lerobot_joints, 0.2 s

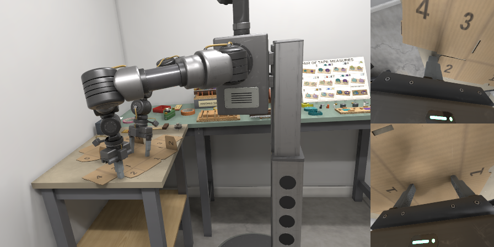R joints 85 -2 -106 79 -59 -5 100, 524 68 897, 9 25 -96, -94 33 0, 90. L joints 89 37 -110 100 -70 -4 -47, 506 280 895, 0 0 -100, -33 -94 0, 0. Torso joints 795. Base. Camera -28 1085 1365, 28 -91 -30, -96 -27 -10
{"right_j1.pos": 84.8, "right_j2.pos": -1.7, "right_j3.pos": -105.7, "right_j4.pos": 79.0, "right_j5.pos": -58.7, "right_j6.pos": -4.8, "right_j7.pos": 99.5, "right_grip.pos": 82, "left_j1.pos": 88.7, "left_j2.pos": 36.9, "left_j3.pos": -109.9, "left_j4.pos": 99.6, "left_j5.pos": -69.7, "left_j6.pos": -4.3, "left_j7.pos": -47.0, "left_grip.pos": 0, "t1.pos": 795.0, "forward.pos": 0.0, "left.pos": 0.0, "turn_left.pos": 0.0}

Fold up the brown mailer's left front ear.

{"right_j1.pos": 83.8, "right_j2.pos": -2.0, "right_j3.pos": -106.4, "right_j4.pos": 77.7, "right_j5.pos": -57.9, "right_j6.pos": -4.6, "right_j7.pos": 98.4, "right_grip.pos": 82, "left_j1.pos": 88.3, "left_j2.pos": 36.0, "left_j3.pos": -109.7, "left_j4.pos": 99.5, "left_j5.pos": -69.8, "left_j6.pos": -4.4, "left_j7.pos": -46.3, "left_grip.pos": 0, "t1.pos": 794.2, "forward.pos": -0.1, "left.pos": 0.0, "turn_left.pos": 0.0}
